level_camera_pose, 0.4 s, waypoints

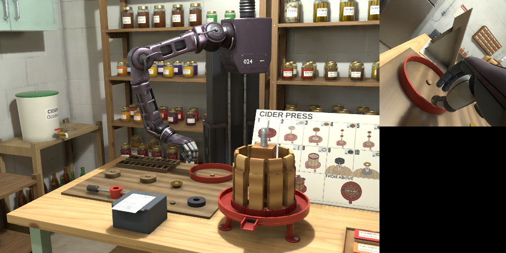R -2 461 1507, 36 91 -20, 80 -41 -44, 16, tips 13 25 104, 18 53 105, 3 54 105, -10 54 102, -23 56 92. Base. Camera 526, 0 22 98, 100 2 0
R500615627536591480580459456016t500500500i500500500m500500500r500500500l500500500 B500500500

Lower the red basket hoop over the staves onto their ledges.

R499625627536591480580459456016
